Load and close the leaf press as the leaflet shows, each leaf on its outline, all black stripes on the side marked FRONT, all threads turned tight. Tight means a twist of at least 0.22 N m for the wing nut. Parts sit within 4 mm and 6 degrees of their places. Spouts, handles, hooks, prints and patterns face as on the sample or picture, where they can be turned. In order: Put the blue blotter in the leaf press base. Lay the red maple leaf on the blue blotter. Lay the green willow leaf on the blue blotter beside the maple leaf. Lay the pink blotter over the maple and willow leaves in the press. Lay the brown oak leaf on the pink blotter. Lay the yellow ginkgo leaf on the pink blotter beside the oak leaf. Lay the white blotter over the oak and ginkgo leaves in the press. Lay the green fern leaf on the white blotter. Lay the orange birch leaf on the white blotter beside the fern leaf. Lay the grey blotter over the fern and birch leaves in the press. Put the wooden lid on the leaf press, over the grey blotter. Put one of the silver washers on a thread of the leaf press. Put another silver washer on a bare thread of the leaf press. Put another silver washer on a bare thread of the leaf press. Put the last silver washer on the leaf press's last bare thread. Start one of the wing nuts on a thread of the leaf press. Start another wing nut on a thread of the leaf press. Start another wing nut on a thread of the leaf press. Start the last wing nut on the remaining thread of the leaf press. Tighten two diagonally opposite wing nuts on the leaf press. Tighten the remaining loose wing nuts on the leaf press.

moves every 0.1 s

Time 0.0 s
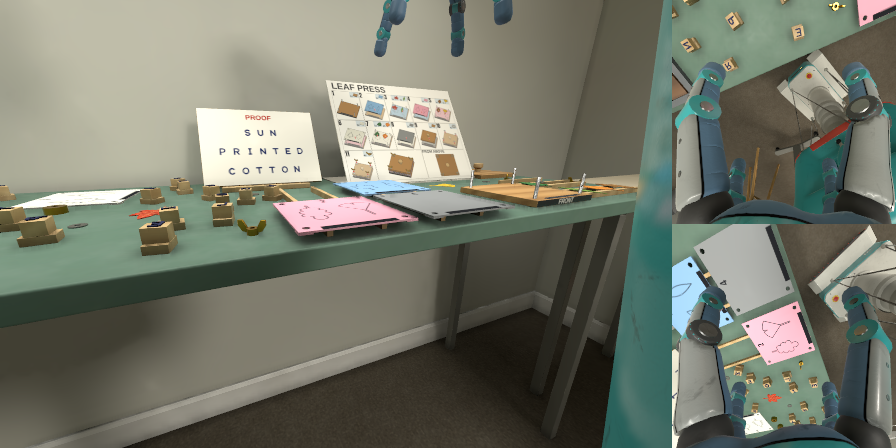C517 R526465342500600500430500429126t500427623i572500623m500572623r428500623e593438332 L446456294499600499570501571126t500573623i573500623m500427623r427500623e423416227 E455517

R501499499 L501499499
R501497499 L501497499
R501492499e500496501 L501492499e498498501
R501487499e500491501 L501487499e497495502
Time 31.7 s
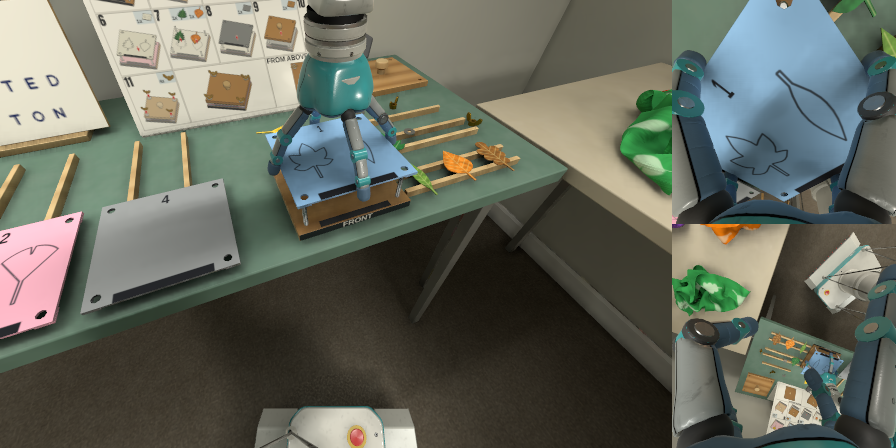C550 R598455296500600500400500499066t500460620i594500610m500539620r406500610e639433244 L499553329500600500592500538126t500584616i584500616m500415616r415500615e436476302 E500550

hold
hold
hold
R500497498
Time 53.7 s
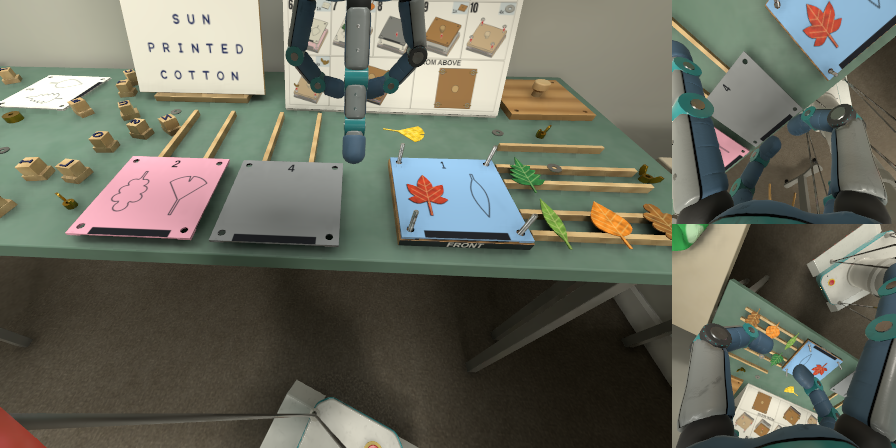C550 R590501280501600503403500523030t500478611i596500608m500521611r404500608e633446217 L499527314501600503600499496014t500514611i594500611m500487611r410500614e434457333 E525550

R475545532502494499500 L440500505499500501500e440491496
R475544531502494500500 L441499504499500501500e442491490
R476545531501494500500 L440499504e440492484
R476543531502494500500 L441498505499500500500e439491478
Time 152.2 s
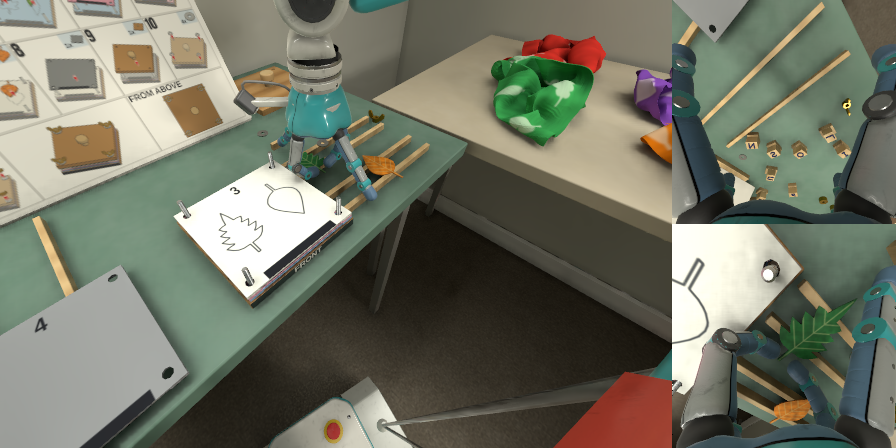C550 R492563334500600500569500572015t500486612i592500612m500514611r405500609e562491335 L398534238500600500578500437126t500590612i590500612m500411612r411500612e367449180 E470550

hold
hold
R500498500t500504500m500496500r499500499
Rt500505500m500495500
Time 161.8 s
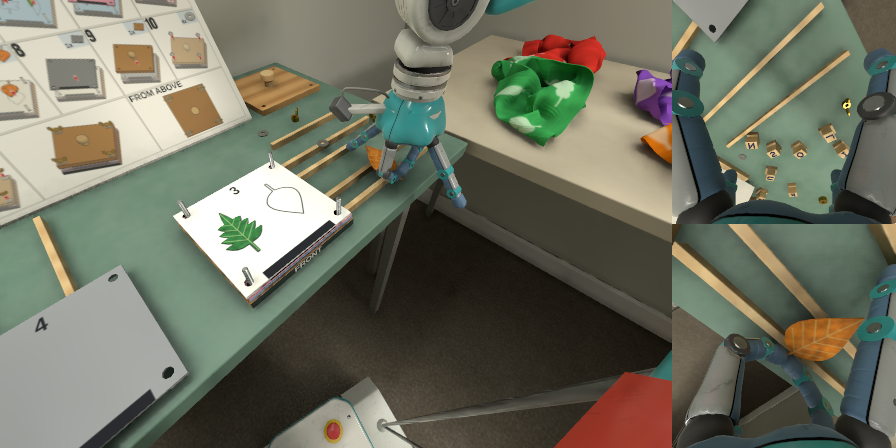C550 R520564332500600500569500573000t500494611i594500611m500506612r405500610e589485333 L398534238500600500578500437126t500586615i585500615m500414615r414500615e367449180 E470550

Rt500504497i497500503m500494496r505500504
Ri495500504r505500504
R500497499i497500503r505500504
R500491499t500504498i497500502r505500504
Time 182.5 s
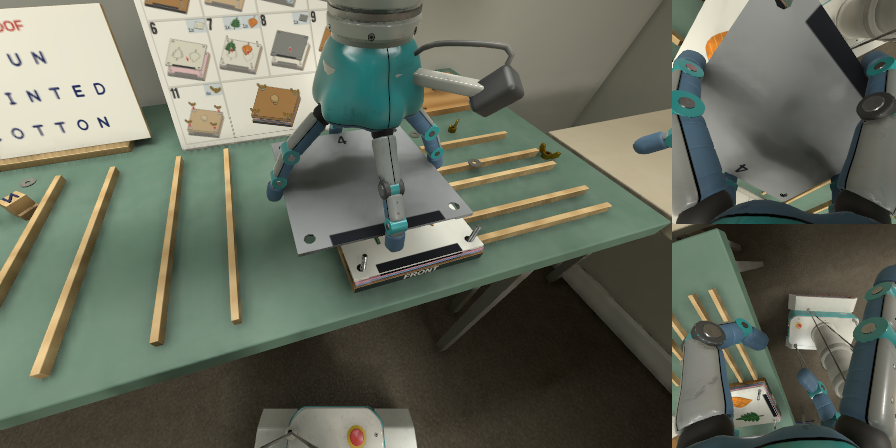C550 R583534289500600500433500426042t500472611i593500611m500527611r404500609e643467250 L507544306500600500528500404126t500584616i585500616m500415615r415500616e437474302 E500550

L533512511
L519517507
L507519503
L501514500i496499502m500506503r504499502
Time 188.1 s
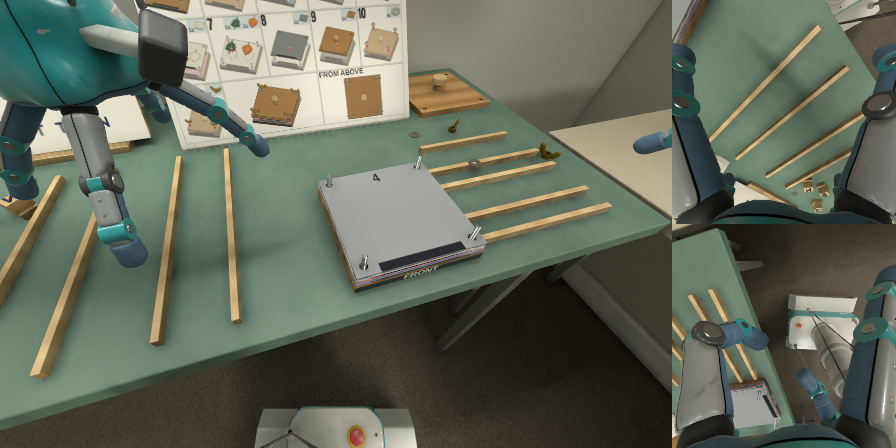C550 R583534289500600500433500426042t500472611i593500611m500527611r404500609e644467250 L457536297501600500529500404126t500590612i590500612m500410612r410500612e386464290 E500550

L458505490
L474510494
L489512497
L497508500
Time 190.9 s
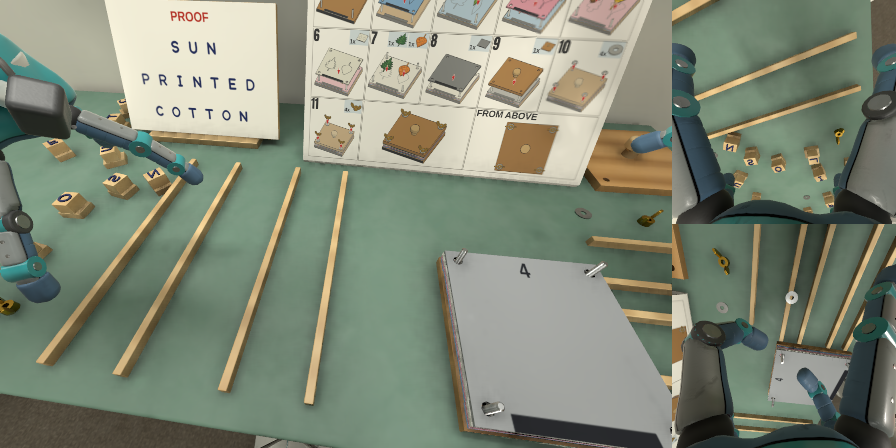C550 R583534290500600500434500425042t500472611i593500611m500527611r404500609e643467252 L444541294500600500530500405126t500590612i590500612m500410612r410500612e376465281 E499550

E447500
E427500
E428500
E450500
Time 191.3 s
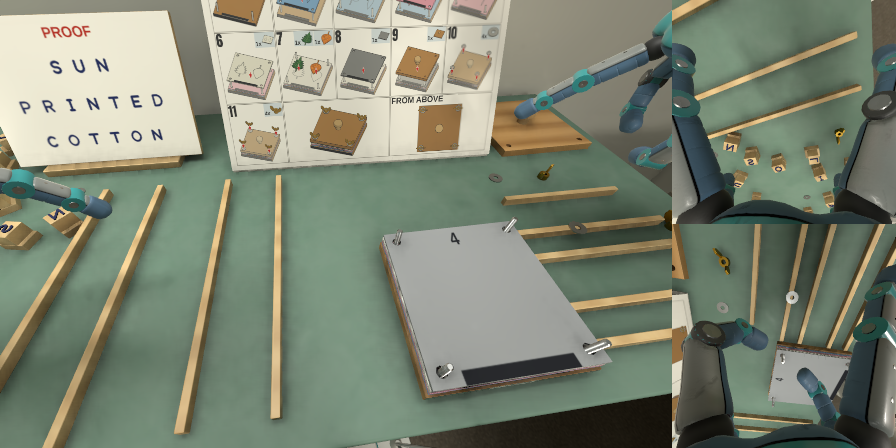C550 R564534311500600500457500410042t500472611i593500611m500527611r404500609e633467290 L430541276500600500555500417126t500590612i590500612m500410612r410500612e368465245 E483550

hold
hold
hold
hold
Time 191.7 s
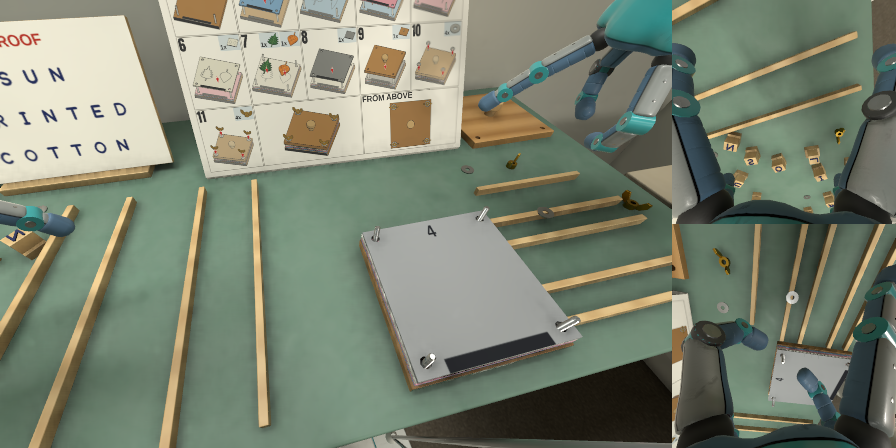C550 R560534315500600500462500407042t500472611i593500611m500527611r404500609e629467298 L427541272500600500560500420126t500590612i590500612m500410612r410500612e367465237 E480550

hold
hold
R502500507500492500500
R504502516500483500500
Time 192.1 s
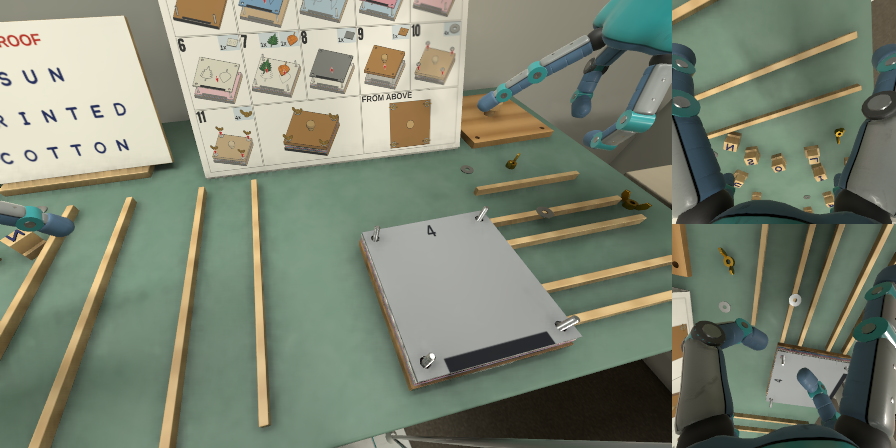C550 R560535317500600500470500405042t500472611i593500611m500527611r404500609e629467298 L427541272500600500560500420126t500590612i590500612m500410612r410500612e367465237 E480550

R505504526500474500500
R506505534500466500500
R508506540500459500500
R509507544500454500500
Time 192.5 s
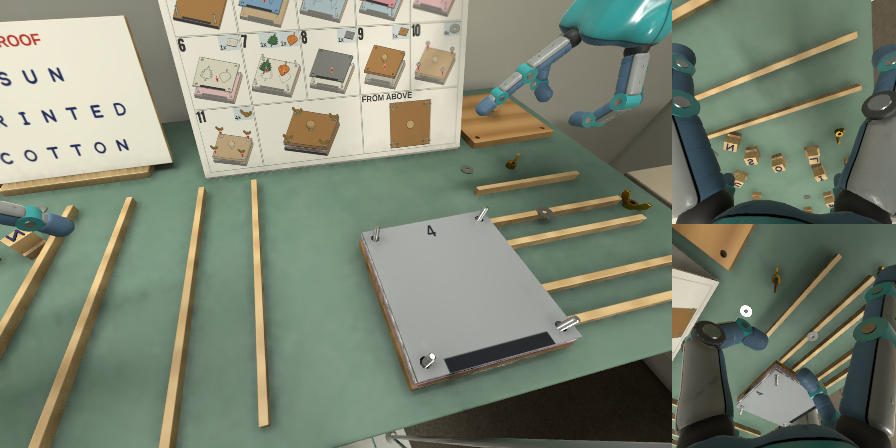C550 R563538332500600499522499403042t500472611i593500611m500527611r404500609e627469301 L427541272500600500560500420126t500590612i590500612m500410612r410500612e367465237 E480550

R510507546500452500500
R510507546500452500500
R510507546501452500500
R510507546501452500500
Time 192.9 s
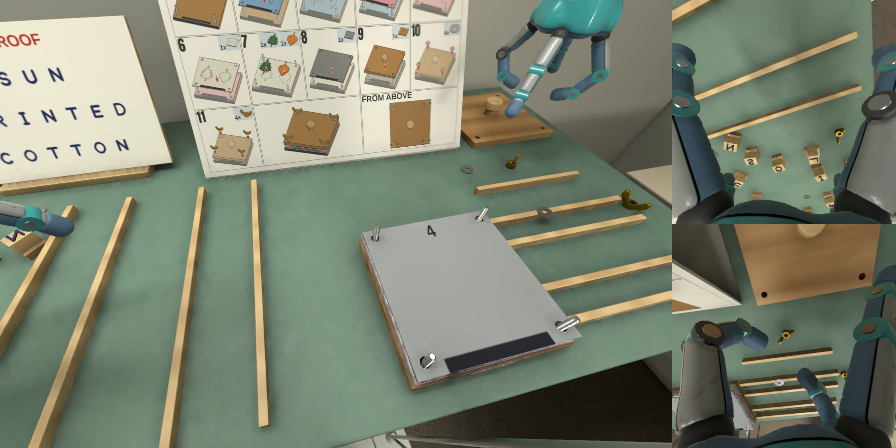C550 R567541353500600499580500441042t500472611i593500611m500527611r404500609e622473306 L427541272500600500560500420126t500590612i590500612m500410612r410500612e367465237 E480550

R510507546501452500500
R510508546500452500500
R509510543500456500500
R508513537501461500500
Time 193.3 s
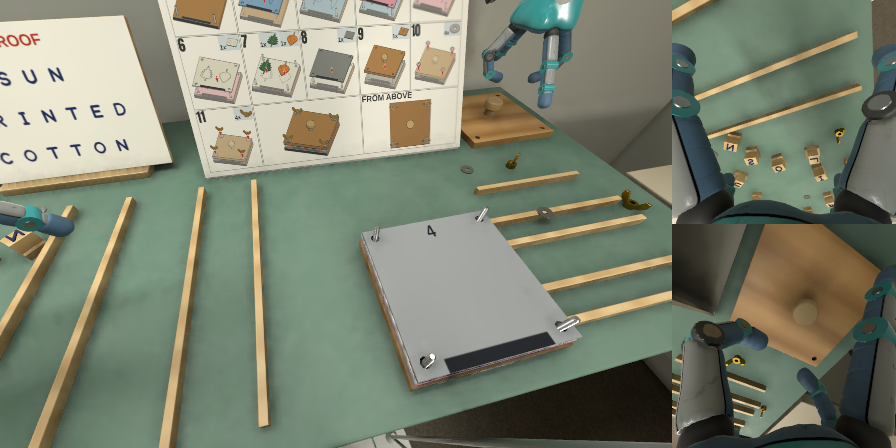C550 R570546372499600499600501503042t500472611i593500611m500527611r404500609e613477313 L427541272500600500560500420126t500590612i590500612m500410612r410500612e367465237 E480550

R506516525501473500500
R504517512501485499500
R502512505
R501506501
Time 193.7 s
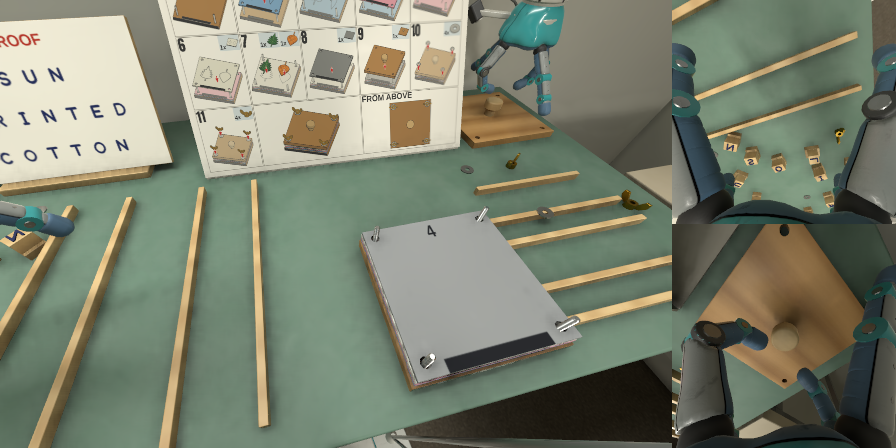C550 R571552378500600500597500523042t500472611i593500611m500527611r404500609e606481316 L427541272500600500560500420126t500590612i590500612m500410612r410500612e367465237 E480550

R500503499500500500500
hold
hold
hold
hold
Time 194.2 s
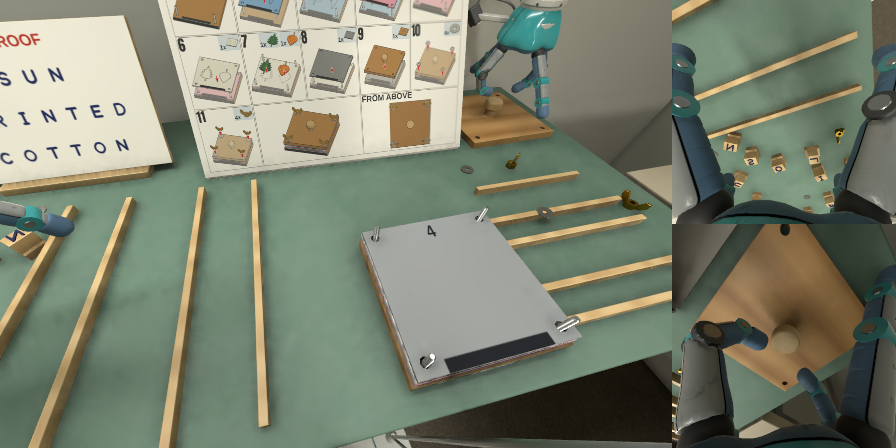C550 R571553377500600500597500523042t500472611i593500611m500527611r404500609e606482316 L427541272500600500560500420126t500590612i590500612m500410612r410500612e367465237 E480550

R499506501
R497513503
R498518502
R499518500
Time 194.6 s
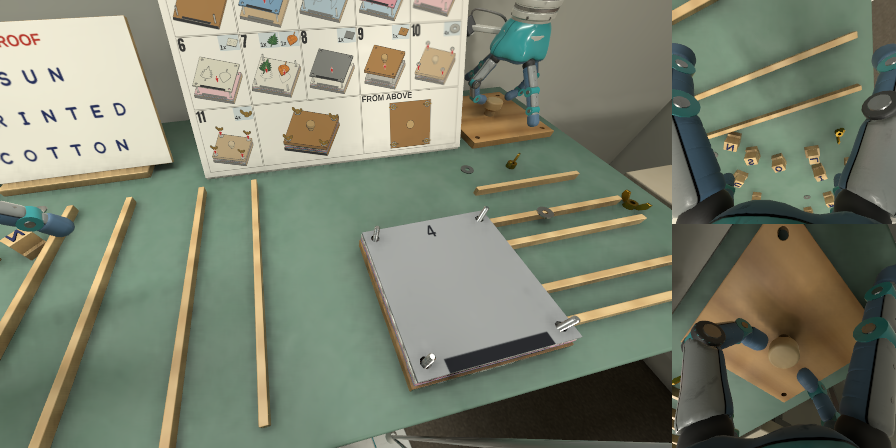C550 R570558378500600500597500523042t500472611i593500611m500527611r404500609e603485316 L427541272500600500560500420126t500590612i590500612m500410612r410500612e367465237 E480550

R500515499
R500510499
hold
hold
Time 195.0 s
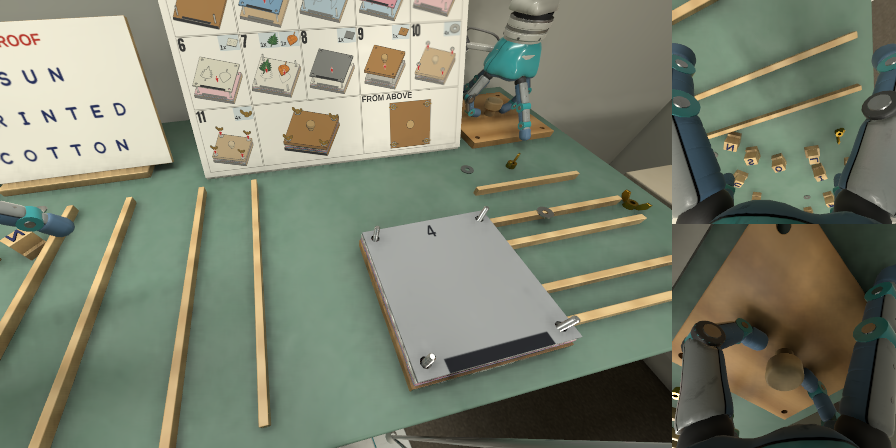C550 R570564378500600500597500523042t500472611i593500611m500527611r404500609e602487316 L427541272500600500560500420126t500590612i590500612m500410612r410500612e367465237 E480550

Rt500505500m500496500
Rt500506500m500495500
hold
Rt500504500m500495500
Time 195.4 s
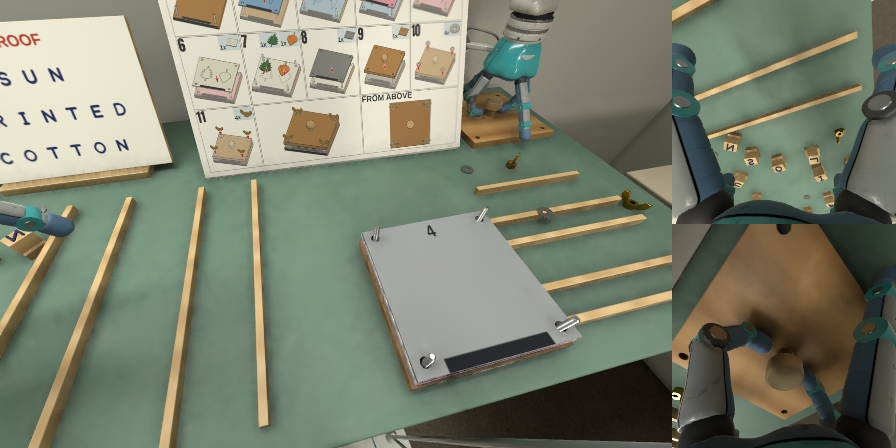C550 R570564378500600500597500523033t500477611i593500611m500524611r404500609e602487316 L427541272500600500560500420126t500590612i590500612m500410612r410500612e367465237 E480550

Rm500495500
Rt500503500m500495500
Rt500503500m500495500
Rt500503500m500495500
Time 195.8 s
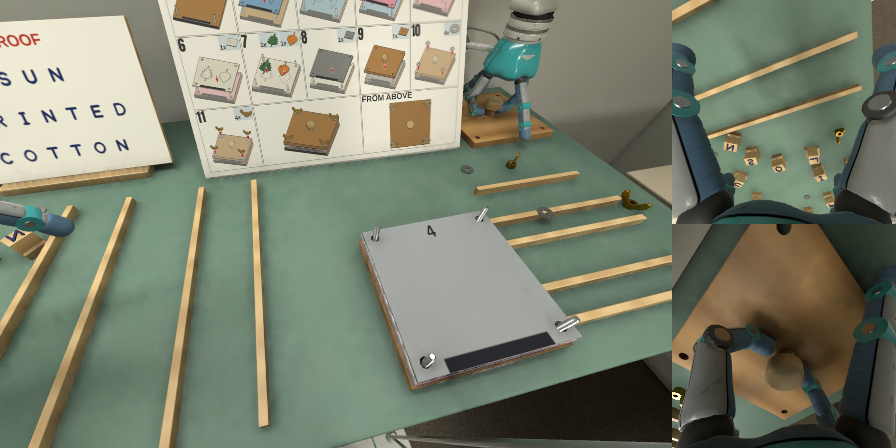C550 R570563378500600500597500523025t500481611i593500611m500518611r404500609e602487316 L427541272500600500560500420126t500590612i590500612m500410612r410500612e367465237 E480550

Rt500503500m500495500
Rt500504500m500495500
Rt500504500m500499500
Rt500504500m500501500
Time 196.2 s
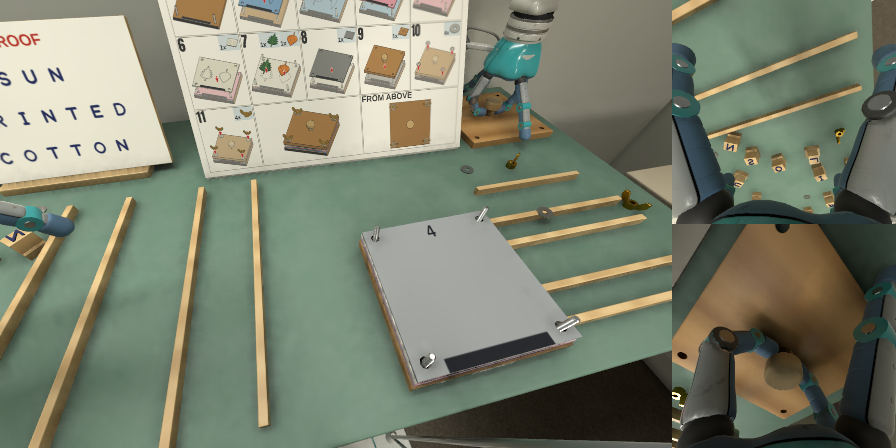C550 R570563378500600500597500523017t500484611i593500611m500514612r404500609e602487316 L427541272500600500560500420126t500590612i590500612m500410612r410500612e367465237 E480550

Rt500500499i503500497m500498499
Rt500501498i501500499m500493496r503500503
Ri499500501r505500504
Rt500502499i498500502
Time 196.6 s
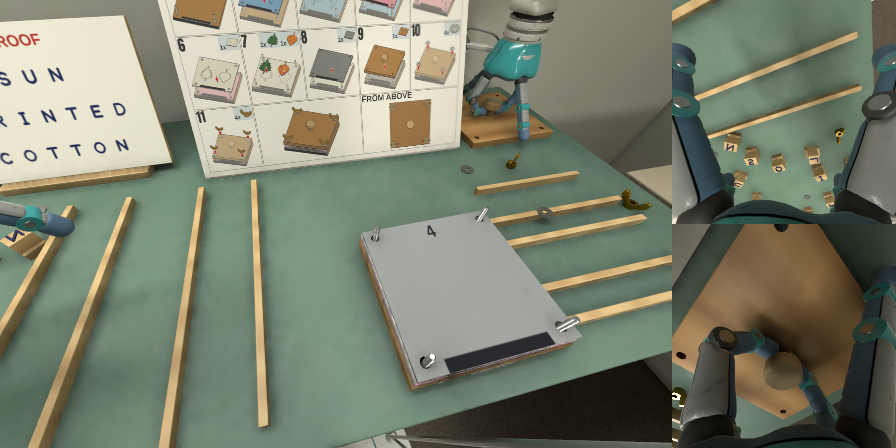C550 R570564378500600500597500523015t500484611i591500613m500513611r407500611e602487316 L427541272500600500560500420126t500590612i590500612m500410612r410500612e367465237 E480550

Rt500503499i497500502m500495498r505500504
Rm500496498r505500504
Rr505500504
Rt500503498i496500502r506500504
Ri495500503r503500502
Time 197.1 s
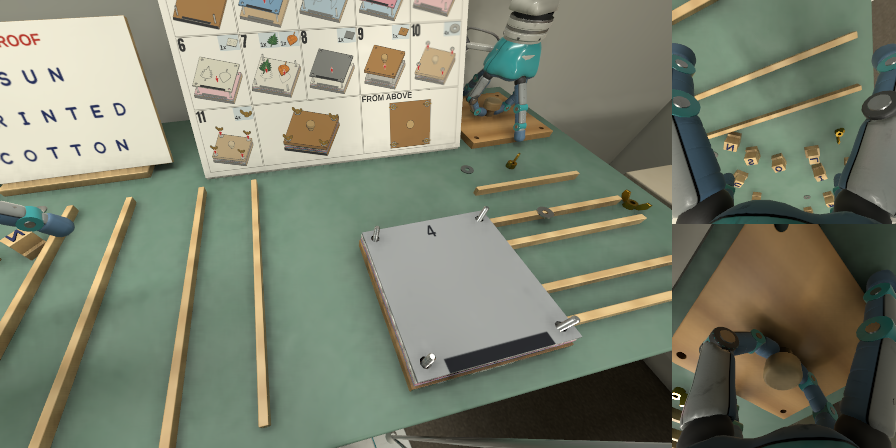C550 R570564378500600500597500523015t500485611i587500616m500513611r414500617e602487316 L427541272500600500560500420126t500590612i590500612m500410612r410500612e367465237 E480550

hold
R500498500i495500503r502500501
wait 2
Rt500502499r503500502
Ri498500501m500497498
Ri499500501r502500501
Ri500500501r501500500 Lt500495504i502500499m500505504r498500499
Ri500500501 Lt500489508i504500498m500511508r496500498
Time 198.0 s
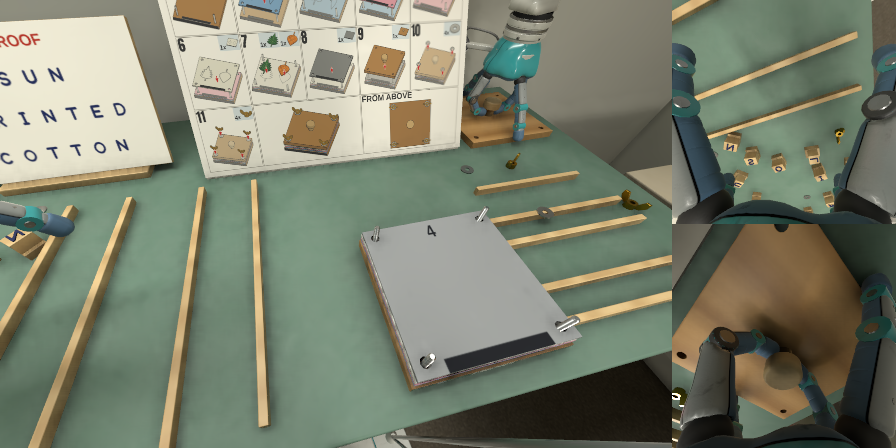C550 R570564378500600500597500523015t500485611i586500617m500513611r415500617e602487317 L427541272500600500560500420126t500590612i590500612m500410612r410500612e367465237 E480550

Lt500485510i503500499m500515510r495500497
Ri503500497r500500501 Lt500487508i502500499m500514508
Li502500498
Lr499500499
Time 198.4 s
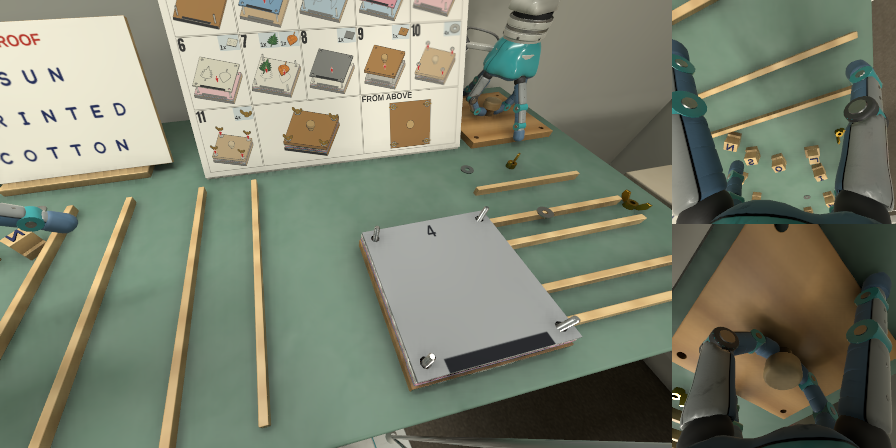C550 R570564378500600500597500523015t500485611i586500616m500513611r413500616e602487317 L427541272500600500560500420126t500574622i594500610m500425622r404500609e367465237 E480550

Ri504500497r498500498
Rr496500497
R500495499
R500490499
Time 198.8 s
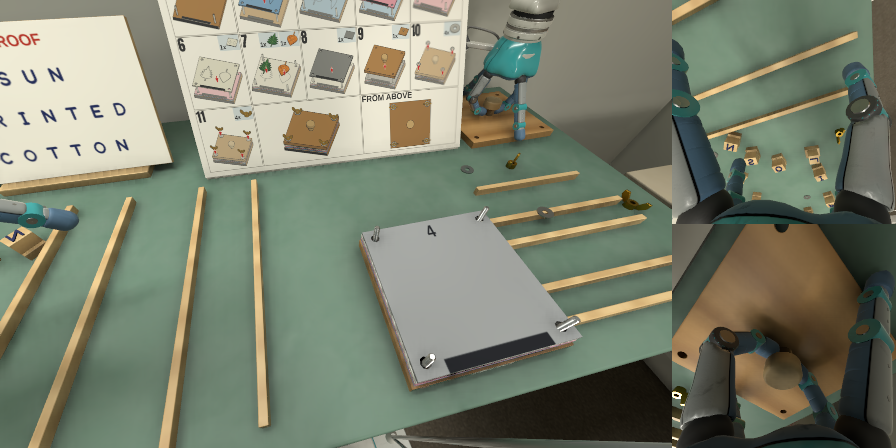C550 R570563378500600500597500523015t500485611i588500615m500513611r412500615e602487316 L427541272500600500560500420126t500573623i596500608m500427623r404500608e367465237 E480550

R500482500
R501474499
R502465499t500502498i501500499r499500499
R503458498t500503498m500495498
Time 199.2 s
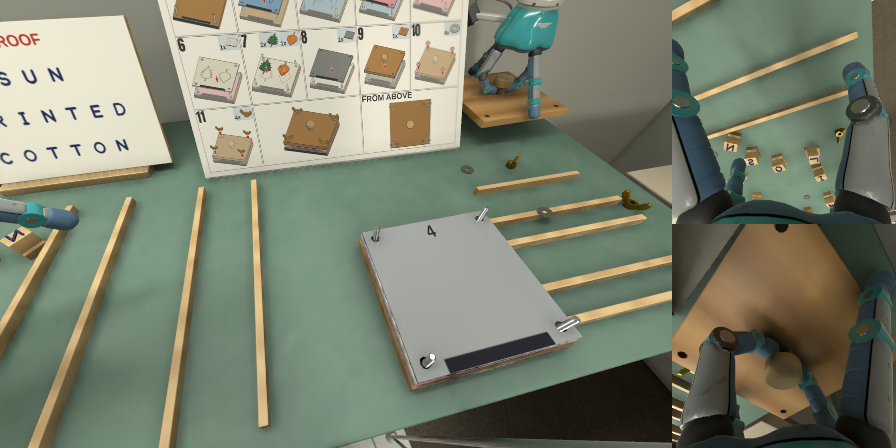C550 R570551378500600500597500523015t500485611i588500616m500513611r411500615e605482316 L427541272500600500560500420126t500573623i596500608m500427623r404500608e367465237 E480550

R508456495r501500500
R517456491t500504498i501500499
R523466482m500495497
R524482469
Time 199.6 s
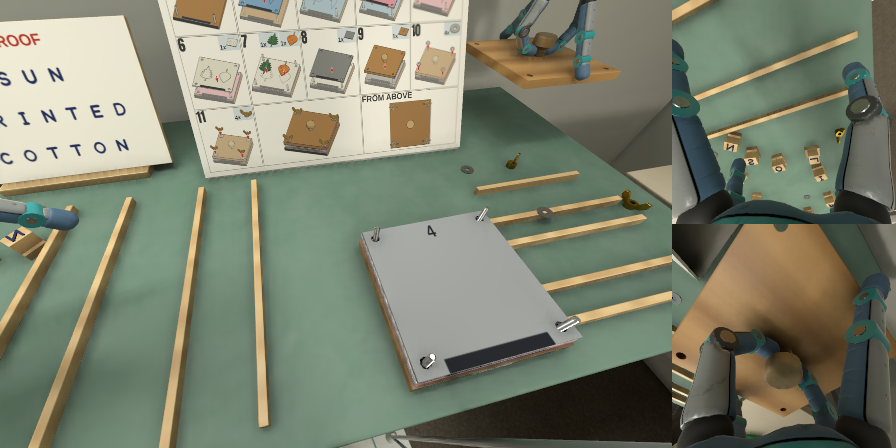C550 R578536373500600500597500523015t500485611i586500617m500513612r414500617e614472312 L427541272500600500560500420126t500573623i596500608m500427623r404500608e367465237 E480550

R514494460
R496498455
R481498454
R474498455
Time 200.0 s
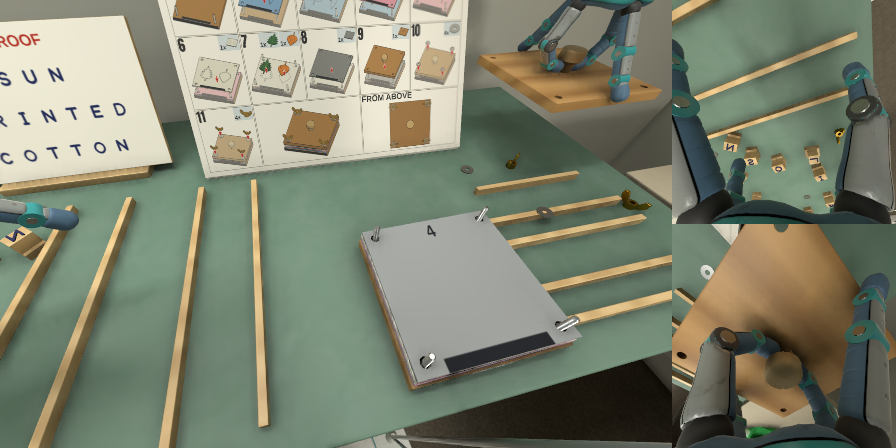C550 R576535354501600500597499523015t500485611i586500617m500513612r414500617e625467303 L427541272500600500560500420126t500573623i596500608m500427623r404500608e367465237 E480550

R473498457499500501500
R473499459
R477501465
R482504472
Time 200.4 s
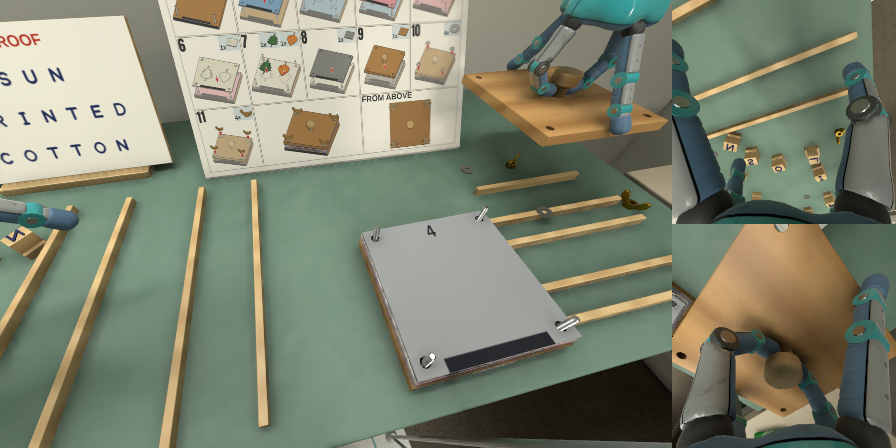C550 R565536338500600500597500523015t500485611i586500617m500513612r414500617e627466302 L427541272500600500560500420126t500573623i596500608m500427623r404500608e367465237 E480550

R488507481
R494510490
R498509496
hold
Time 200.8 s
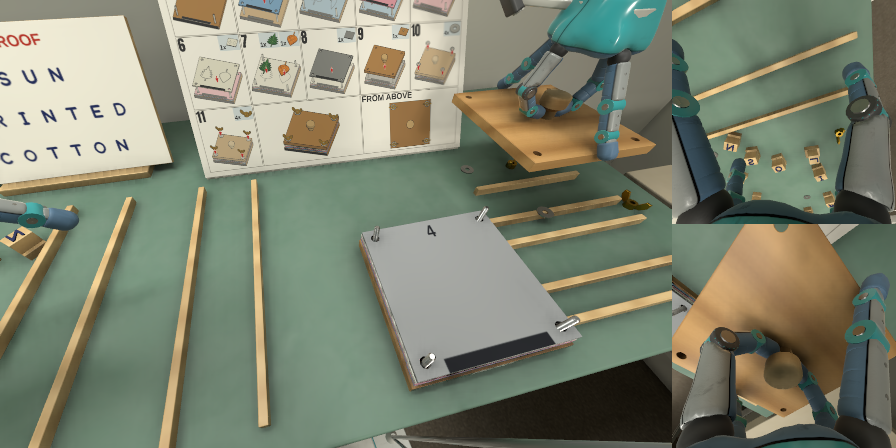C550 R563541334500600500597500523015t500485611i586500617m500513612r414500617e626469302 L427541272500600500560500420126t500573623i596500608m500427623r404500608e367465237 E480550

hold
hold
B497500496
B489500483
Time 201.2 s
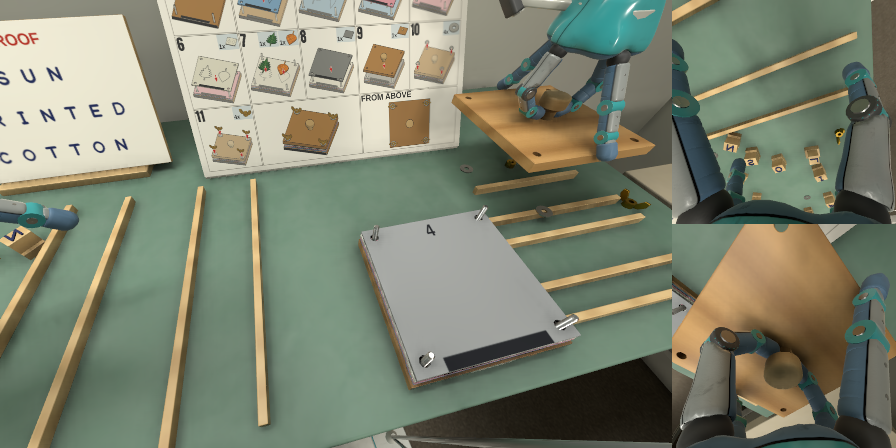C550 R563541334500600499597500523015t500485611i586500617m500513612r414500617e626469302 L427541272500600500560500420126t500573623i596500608m500427623r404500608e367465237 E480550

B479501464
R502497495 B471500449
R502497496 L502498498 B466499441
B464498434
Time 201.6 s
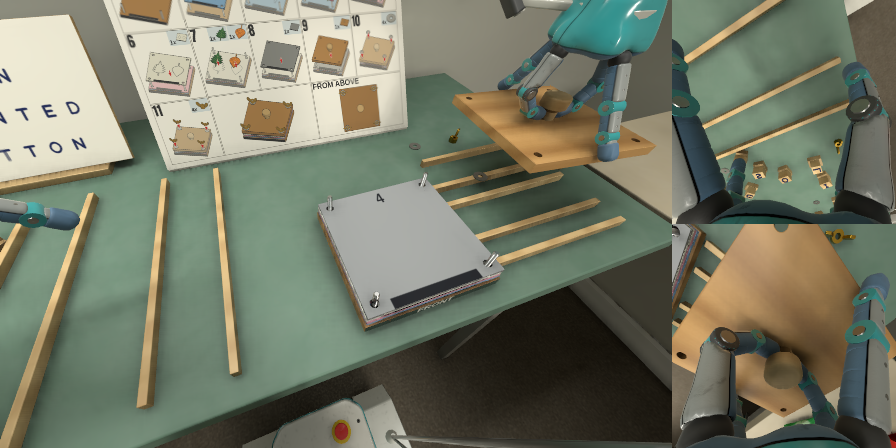C550 R563540334500600500597500523015t500485611i586500617m500513612r414500617e624469306 L428541272500600500560500420126t500573623i596500608m500427623r404500608e366465237 E480550

B467497434
B474496441
B485495451
hold
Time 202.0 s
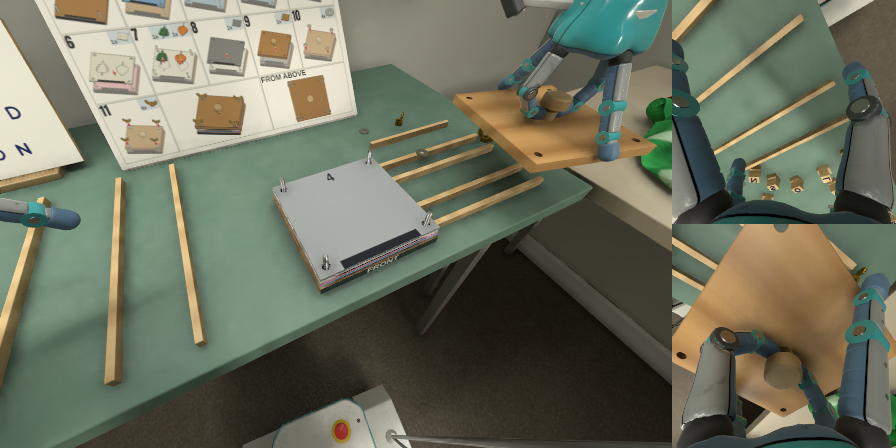C550 R563540334500600500597500523015t500485611i586500617m500513612r414500617e625469304 L428541272500600500560500420126t500573623i596500608m500427623r404500608e367465237 E480550

R500500503
R497498501 L498499499
L499498496
hold
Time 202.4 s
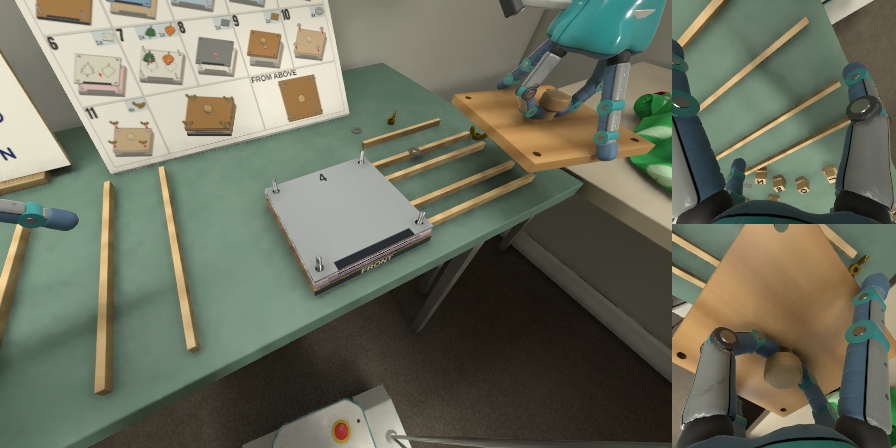C550 R563540334500600500597500523015t500485611i586500617m500513612r414500617e626469302 L427541272500600500560500420126t500573623i596500608m500427623r404500608e367465238 E480550

hold
hold
hold
hold
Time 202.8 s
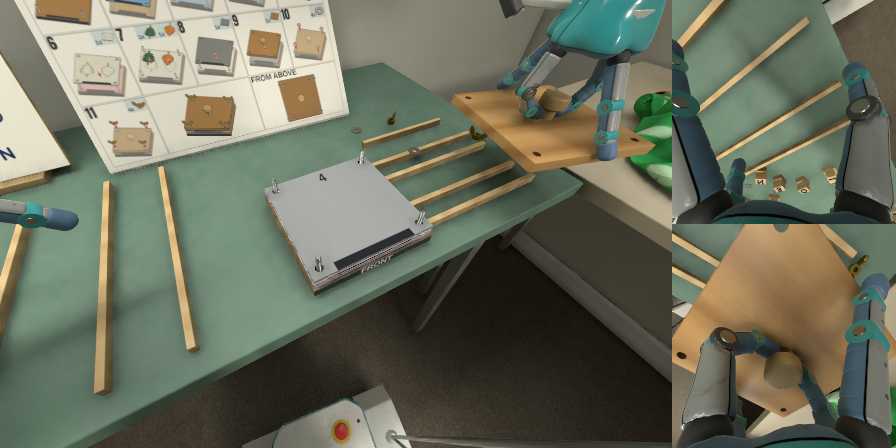C550 R563540334500600499597500523015t500485611i586500617m500513612r414500617e626469302 L427541272500600500560500420126t500573623i596500608m500427623r404500608e367465237 E480550

hold
R494498498500499500500 Lt500492500m500508500 B500500500
R488498495 Lt500488500m500513500
R480498491500498500500 Lt500488500m500512500
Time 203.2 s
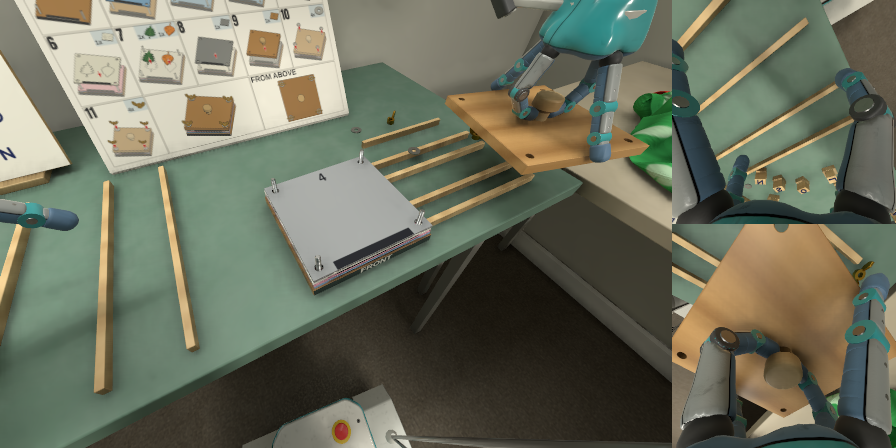C550 R559540333500600499597500524015t500485611i586500617m500513612r414500617e625470303 L427541272500600500560500420114t500564624i596500608m500437623r404500608e367465237 E480550

R472499489500497500500 Lt500491500m500511500
R463499488500496500500 Lt500493500m500512500
R456499485500495500500 Lt500495500m500512500
R452499483501494500500 Lt500495500m500511500
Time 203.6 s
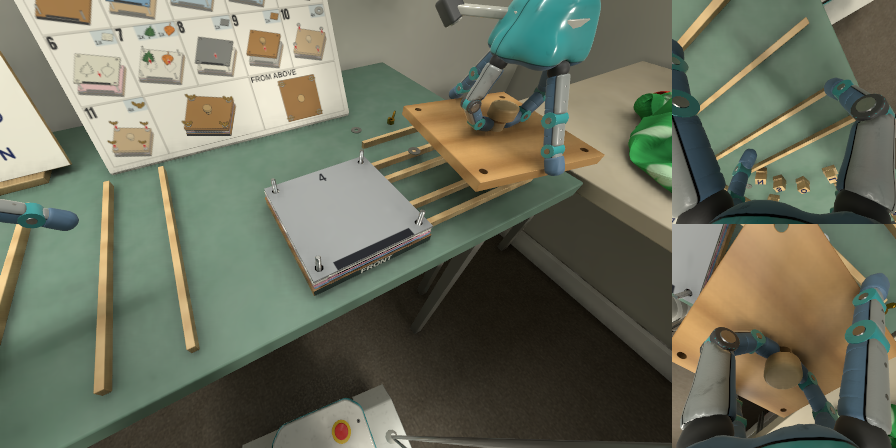C550 R542541327500600499595500531015t500485611i586500617m500513612r414500617e615478311 L427541272500600500560500420092t500555624i596500608m500450623r404500608e367465237 E480550

R451499482500494500500 Lt500494500m500505500
R450499482500494501500 Lt500493500m500504500
R449499482500494501500 Lt500492500
R450498482501494500500 Lt500501500i499500501m500506500r501500501
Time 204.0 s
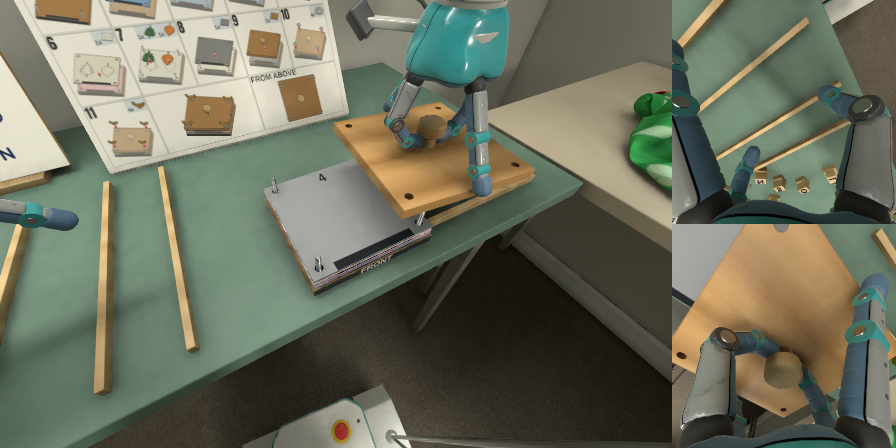C550 R521541319500600500592500540015t500485611i586500617m500513612r414500617e596486319 L427541272500600500560500420080t500547624i596500608m500454623r404500608e367465237 E480550

R451499482501495500500 Lt500501500i501500500m500501500r500500501
R455502483500495501500 Lt500499500
R462505486500496501500 Lt500496500
R475511491500497500500 Lt500500499m500499500
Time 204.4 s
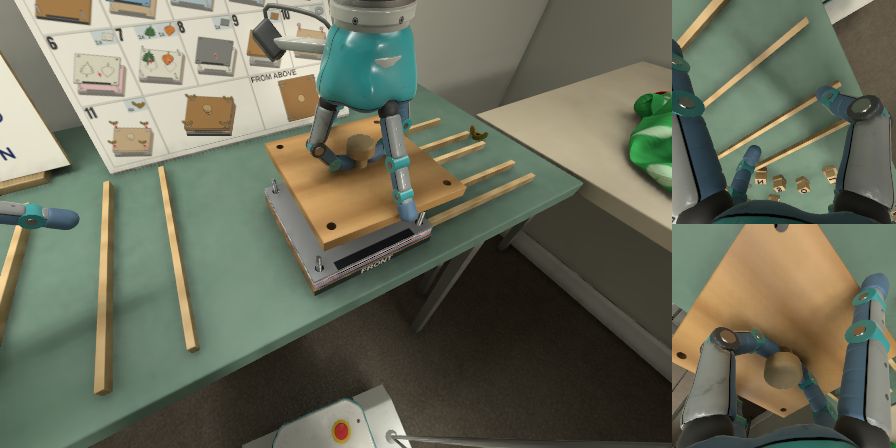C550 R502543312500600500589500546015t500485611i586500617m500513612r414500617e576491323 L427541272500600500560500420078t500547624i597500608m500455623r404500609e367465237 E480550

R486514495500498500500 Lt500498500i497500502m500505500r502500502
R495512497 Li499500501m500499500r500500499
R499507498 Lt500496500i498500502m500505500r501500501
R500503499 Lt500499500i501500499m500498500r499500499
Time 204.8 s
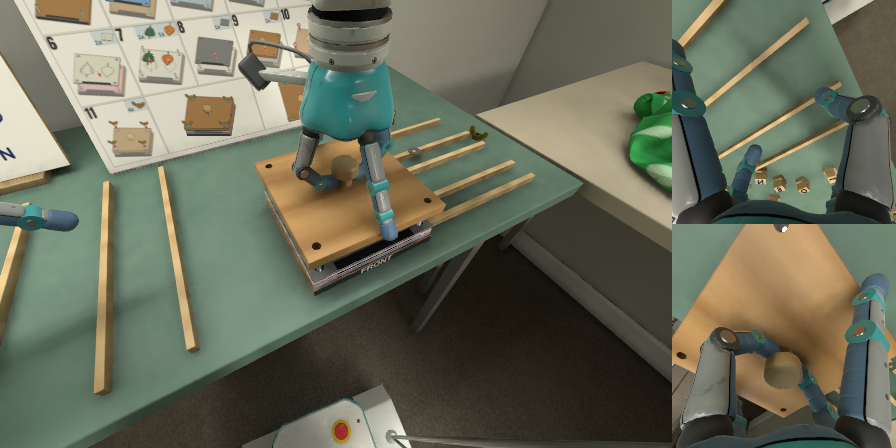C550 R500548311500600500588500547015t500485611i586500617m500513612r414500617e572494322 L427541272500600500560500420075t500545623i596500609m500457623r405500610e367465237 E480550

hold
hold
hold
Li502500498
